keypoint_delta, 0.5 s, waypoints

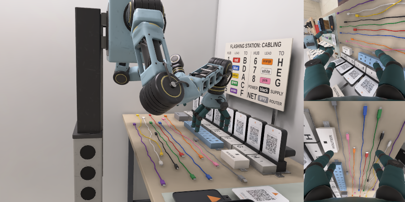R 224 256 919, -4 98 17, -98 0 -20, 96, tips 19 -56 131, 19 57 132, -19 57 132, -19 -57 132. L 160 194 1208, 13 71 -70, -14 71 69, 96, tips 19 56 131, 19 -57 132, -19 -57 132, -19 57 132. Base. Camera 407, 1 18 98, 100 -3 0

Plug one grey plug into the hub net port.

R546523459477501428553503441t500521500i500480500m500480500r500520500 L497499501506472473496527527t500479500i500520500m500520500r500480500 B500500500
